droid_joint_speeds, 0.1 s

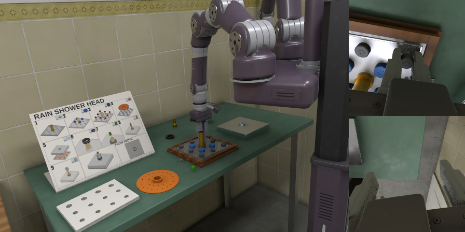R joints 56 13 22 104 0 41 -56, 264 -491 316, 1 0 -100, 0 -100 0, 94. L joints -32 56 33 79 1 13 17, 385 -14 36, -1 0 -100, -25 -97 0, 18. Torso joints 854. Base. Camera -255 953 510, 60 -74 -31, -79 -61 -10

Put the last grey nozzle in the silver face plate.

[-0.01, 0.01, 0.00, -0.01, 0.00, 0.00, 0.01, 0.00, 0.00, 0.11, -0.01, -0.09, 0.01, 0.00, -0.01, 1.00, 0.000, 0.000, 0.000, 0.00]
